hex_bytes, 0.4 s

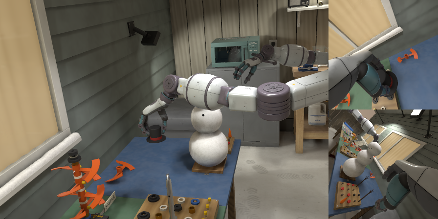R 439 558 2133, -55 83 -8, -65 -49 -57, 78, tips 21 9 153, 30 107 154, 6 107 154. L -105 598 1495, 0 100 1, 99 1 -12, 47, tips 22 -23 153, 30 -90 155, 5 -91 154. Base. Camera 914, -3 32 95, 99 10 0

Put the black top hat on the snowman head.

800800800800800800582800800800800800800800800800800800800800800800BB980080080080080080080080080074A4E990D
